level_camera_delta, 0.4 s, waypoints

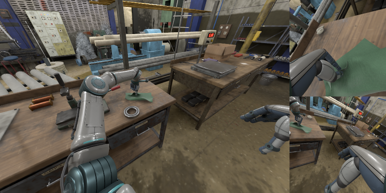R 334 260 177, -21 97 8, 33 0 94, 93, tips 15 -10 122, 21 103 119, 4 105 123, -13 105 119, -28 101 98. L -74 477 698, -9 98 -20, 8 -20 -98, 0, tips 15 -38 124, 17 -53 120, 7 -37 88, -8 -31 79, -18 -33 71. Camera 500, 0 59 81, 100 0 0

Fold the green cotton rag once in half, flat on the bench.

L500500500500500500501t501486494i501508497m500502496r500501496l501501496
